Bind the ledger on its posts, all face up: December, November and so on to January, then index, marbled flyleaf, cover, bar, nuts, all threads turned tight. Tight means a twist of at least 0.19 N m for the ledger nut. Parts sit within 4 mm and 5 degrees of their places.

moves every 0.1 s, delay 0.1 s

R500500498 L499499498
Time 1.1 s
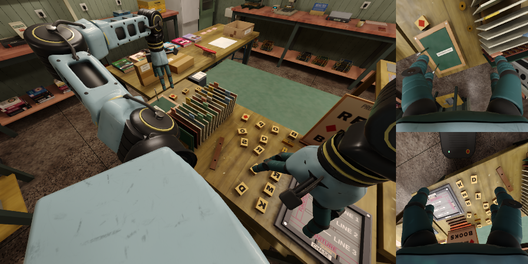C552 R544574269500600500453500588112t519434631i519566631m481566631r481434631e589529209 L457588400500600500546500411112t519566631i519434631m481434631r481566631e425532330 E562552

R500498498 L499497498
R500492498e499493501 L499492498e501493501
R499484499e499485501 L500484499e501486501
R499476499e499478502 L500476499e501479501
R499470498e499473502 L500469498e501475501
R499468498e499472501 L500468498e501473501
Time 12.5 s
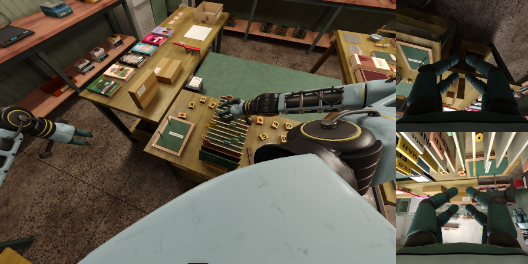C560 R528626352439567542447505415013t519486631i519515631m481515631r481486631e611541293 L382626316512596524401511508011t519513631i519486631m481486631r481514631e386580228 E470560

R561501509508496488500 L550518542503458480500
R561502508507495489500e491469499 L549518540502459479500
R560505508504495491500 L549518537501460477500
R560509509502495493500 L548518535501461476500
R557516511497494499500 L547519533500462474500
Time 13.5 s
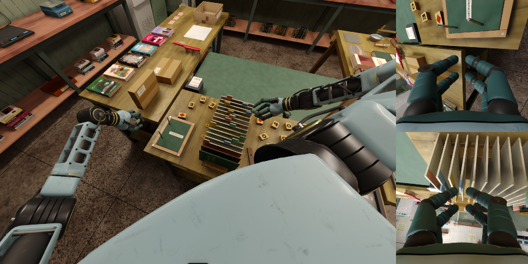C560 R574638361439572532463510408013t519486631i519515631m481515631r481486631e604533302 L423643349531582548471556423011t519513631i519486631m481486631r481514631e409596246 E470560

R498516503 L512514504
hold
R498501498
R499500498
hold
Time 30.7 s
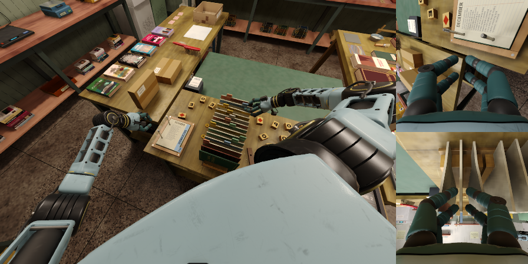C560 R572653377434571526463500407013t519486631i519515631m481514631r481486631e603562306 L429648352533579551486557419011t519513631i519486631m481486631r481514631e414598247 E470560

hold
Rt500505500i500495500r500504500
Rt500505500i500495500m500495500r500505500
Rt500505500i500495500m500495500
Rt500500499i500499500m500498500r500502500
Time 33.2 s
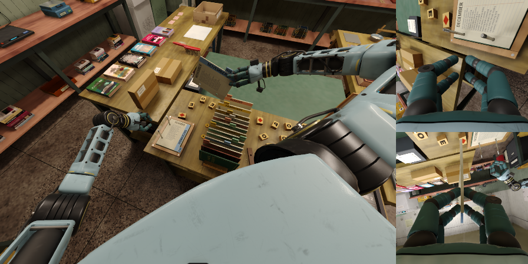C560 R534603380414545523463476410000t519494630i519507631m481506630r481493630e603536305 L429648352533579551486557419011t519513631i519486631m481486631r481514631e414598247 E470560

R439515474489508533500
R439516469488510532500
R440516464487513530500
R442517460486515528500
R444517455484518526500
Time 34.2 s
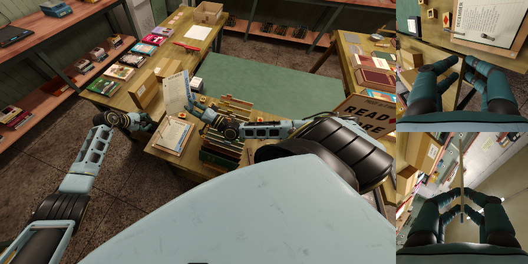C560 R486615350419487558474420446000t519494630i519507631m481506630r481493630e597584300 L430648352533579551486557419011t519513631i519486631m481486631r481514631e414598247 E470560

R455521449481521520500
R458525452482520521500t500527483i500460465m500461466r500539467
R465533459484518524500e437542458
R474543468488516527500e437530471
R482554478493512527500e439521485
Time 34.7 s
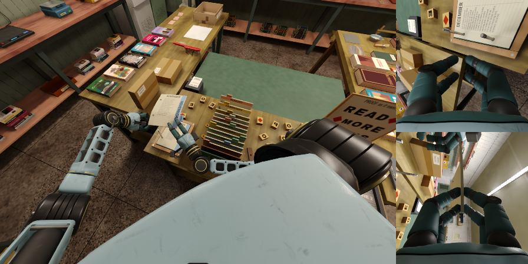C560 R470625332445484582491404475000t519494630i519507630m481506630r481493630e576612277 L430648352533579551486558419011t519513631i519486631m481486631r481514631e415598248 E470560

R487562488496509523500e439515493
R492558494496505514500
R496545498494503504500
R501531499490502496500
R504523498488501492500
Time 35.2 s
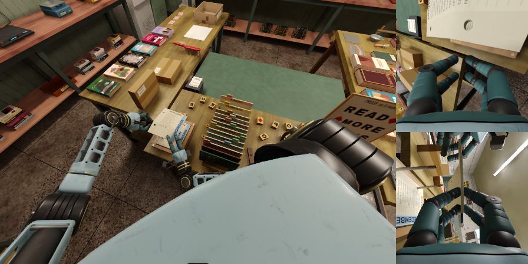C560 R466647328459479589512402482000t519494630i519507630m481506630r481493630e553618273 L430648352533579551486558419011t519513631i519486631m481486631r481514631e415598248 E470560

R506518498487501491500
R506516498488501492500
R504512499491501493500
hold
R501503499497500498500
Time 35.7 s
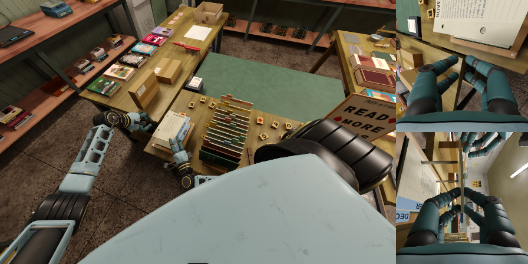C560 R467655328460498591501400498000t519494630i519507630m481506630r481493630e555618269 L430648352533579551486558419011t519513631i519486631m481486631r481514631e415598248 E470560

hold
hold
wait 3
R501500500
hold
hold
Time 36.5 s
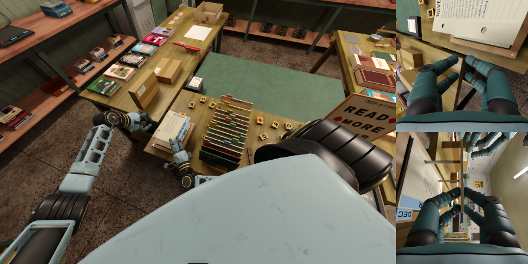C560 R468656328460500591500400500000t519494630i519507630m481506630r481493630e556618268 L430648352533579551486558419011t519513631i519486631m481486631r481514631e415598248 E470560

R500501502
R498501504
R497501505499500499500t499526483m500461465
R497501503
R498501501
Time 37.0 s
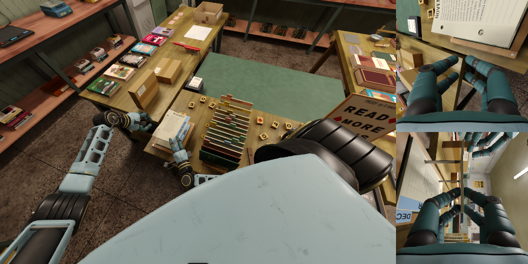C560 R467656329460501591499400500000t519493630i519507630m481506630r481493630e555618269 L430648352533579551486558419011t519513631i519486631m481486631r481514631e415598248 E470560

R498501498
R499501498499500500500
R500501499
R501504500497500499500
R501506500497500498500
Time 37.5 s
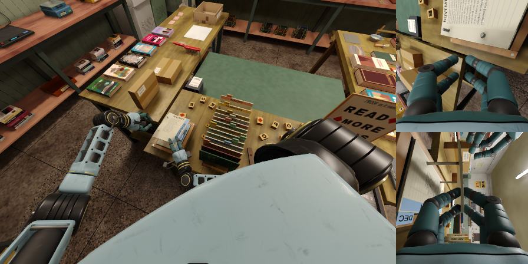C560 R466657329460502591499400502000t518493630i519507630m481506630r481493630e554618269 L430648352533579551486558419011t519513631i519486631m481486631r481514631e415598248 E470560

R501505499497500499500
R501503499
R501501499499500500500
hold
hold
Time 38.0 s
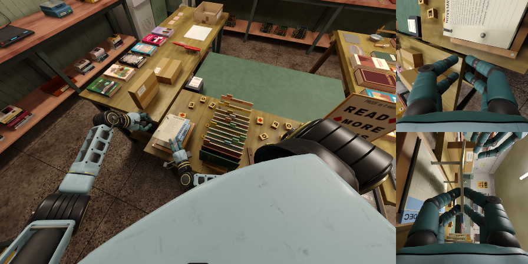C560 R466659329460506591498400505000t518493630i519507630m481506630r481493630e554618268 L430648352533579551486558419011t519513631i519486631m481486631r481514631e415598248 E470560

R501501499499500499500t500520489i500467476m500468476r500532477
R501503499497500499500t500507497i500487494m500488494r500512494
R501506500495500497500t500499500i500501500m500501500r500499500
R500508500492500496500t500497500i500503500m500503500r500497500
R500512500489501495500t500496500i500504500m500504500r500496500
R500515500486501494500e500500495
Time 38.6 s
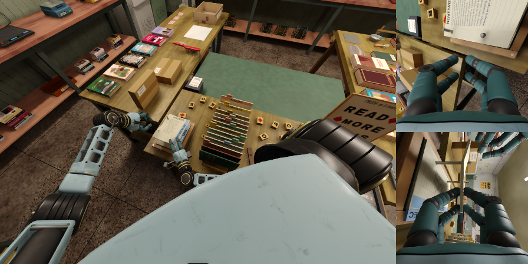C560 R466661330460511591495401510002t518491630i519509631m481509631r481490631e555618268 L430648352533579551486558419011t519513631i519486631m481486631r481514631e415598248 E470560

R500518500482501493500
R501520499480500492500
R501519496481499492500
R502516493484499493500
R506511486489500495500
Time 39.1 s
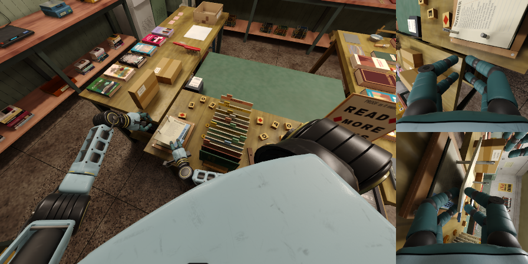C560 R466669329463537585485407534008t518488630i519512631m481512631r481487630e555618264 L430648352533579551486558419011t519513631i519486631m481486631r481514631e415598248 E470560

R510504478494500497500
R512494471499498498500r500501500
R513484467503495499500
R514474461508490498500i500501500m500501500r500500499
R516467456512484497500t500499500i500502500m500502500r500499500
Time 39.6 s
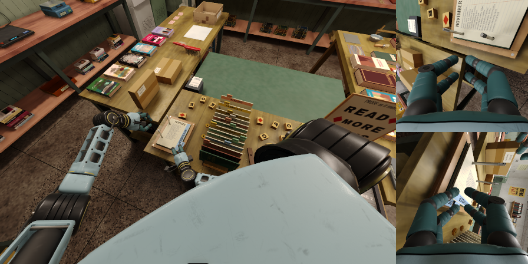C560 R470670321463546581479411541008t518488630i519512631m481512631r481488630e560617259 L430648352533579551486558419011t519513631i519486631m481486631r481514631e415598248 E470560

R520462451516479496500t500498500r500498500
R524460448518475497500t500498501m500502500r500498501
R530460448519473498500i500501500e562470518
R535460450520472499500e562465529
R540461455520471499500
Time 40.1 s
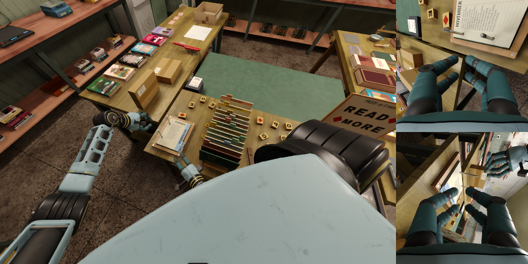C560 R478655301442533575467407515012t518486631i519514631m481514631r481486631e581609258 L430648352533579551486558419011t519513631i519486631m481486631r481514631e415598248 E470560

R545463460519471500500
R551464467519471498500
R556465474520472496500
R561467483521474493500
R566469492521475490500
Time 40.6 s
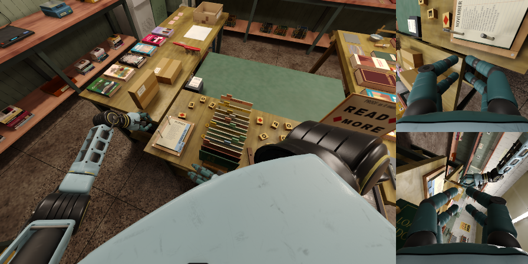C560 R496639285416518552465409476012t518486631i519514631m481514631r481486631e603588276 L429648352533579551486558419011t519513631i519486631m481486631r481514631e414598248 E470560

R569471500522477487500
R571473507523479485500
R572475513523481483500
R571478518523483482500
R568483522523484481500
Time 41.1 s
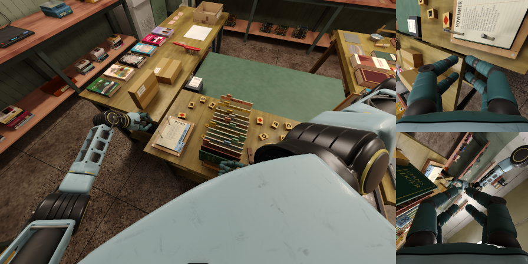C560 R525627284407524528463430439012t518486631i519514631m481514631r481486631e605553304 L429648352533579551486557419011t519513631i519486631m481486631r481514631e414598248 E470560

R564489524523486480500
R558498527522487478500
R550507530521488476500
R537520534519491474500
R524532537517493472500
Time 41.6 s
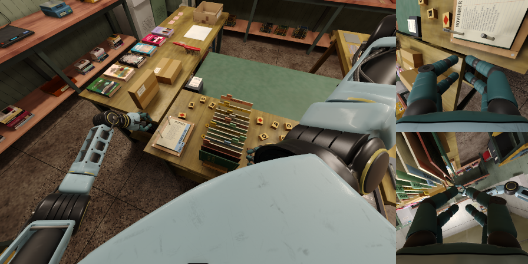C560 R551625294413545519463464414012t518486631i519514631m481514631r481486631e592532317 L429648352533579551486557419011t519513631i519486631m481486631r481514631e414598248 E470560

R512541537515495473500
R502544535513496475500
R495538526509498482500
R492528517506499489500
R493515508
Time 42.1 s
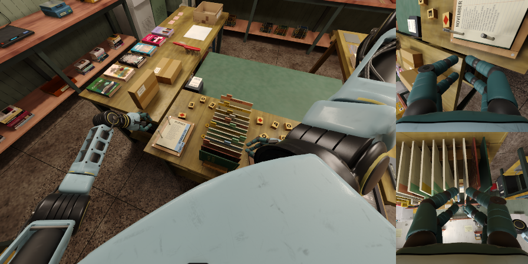C560 R557641309431568524464496407012t518486631i519514631m481514631r481486631e592530316 L429648352533579551486557419011t519513631i519486631m481486631r481514631e414598247 E470560

hold
R498501500
hold
hold
hold
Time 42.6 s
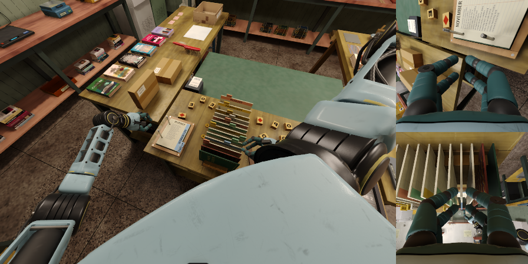C560 R555645312434570526464500407012t518486631i519514631m481514631r481486631e594532315 L429648352533579551486557419011t519513631i519486631m481486631r481514631e414598247 E470560

hold
R496504500500500499500
R491509502
R486514505
R484517506
R485516506
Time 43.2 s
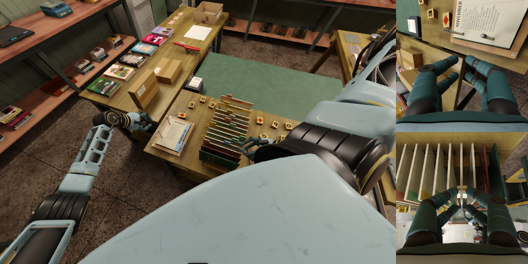C560 R553648313434571526464500407012t518486631i519514631m481514631r481486631e596534314 L429648352533579551486557419011t519513631i519486631m481486631r481514631e414598248 E470560

R487513505
R491508503
hold
hold
hold
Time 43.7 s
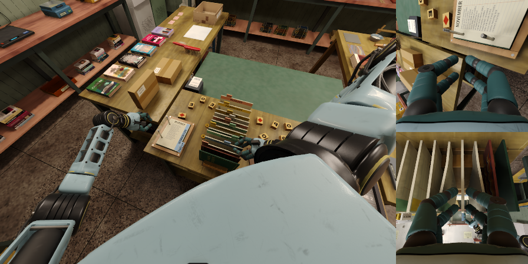C560 R548653315434571526464500407012t518486631i519514631m481514631r481486631e599540312 L429648352533579551486557419011t519513631i519486631m481486631r481514631e414598247 E470560

hold
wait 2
R499499498
hold
hold
R500500498
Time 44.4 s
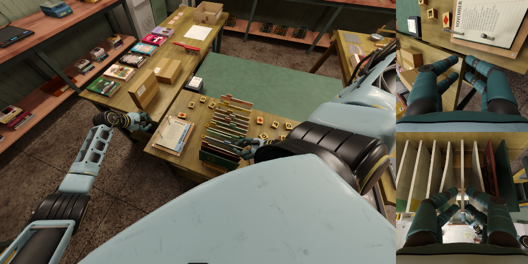C560 R548653315434571526464500407012t518486631i519514631m481514631r481486631e599540312 L429648352533579551486557419011t519513631i519486631m481486631r481514631e414598247 E470560

hold
hold
hold
Rt500506500i500495500m500496500r500505500
hold
Rt500506500m500496500
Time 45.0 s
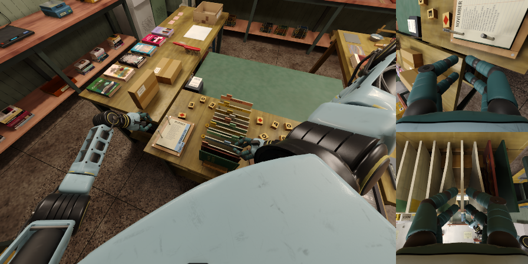C560 R548653315434571526464500407010t518487631i519514631m481514631r481486631e599540312 L429648352533579551486557419011t519513631i519486631m481486631r481514631e414598247 E470560

Rt500506500i500495500m500496500r500505500
Rt500501500i500499500m500496500r500505500
Rm500496500r500505500
Rt500512494i500482491m500484492r500516492
Rt500524486i500466478m500469479r500531479
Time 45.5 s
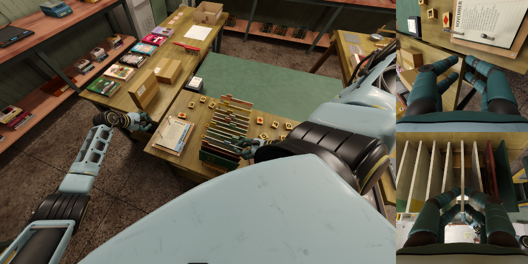C560 R548653315434571526464500407003t518492632i519511632m481510631r481492632e599540312 L429648352533579551486557419011t519513631i519486631m481486631r481514631e414598248 E470560

Rt500531478i500458465m500459465r500540465
Rt500529479m500460466
R503495497m500461467
R509489495t500528480
R518479491
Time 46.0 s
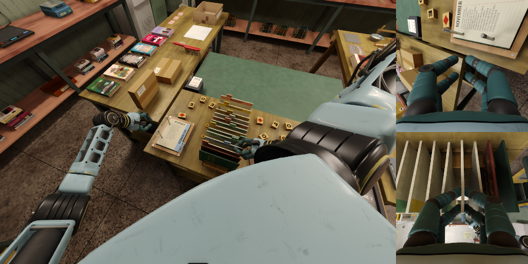C560 R548653315434571526464500407000t518495630i519508631m481508630r481494631e599540312 L429648352533579551486557419011t519513631i519486631m481486631r481514631e414598247 E470560

R529468486e478470514
R539458482
R546451480
R550446478
R552444477
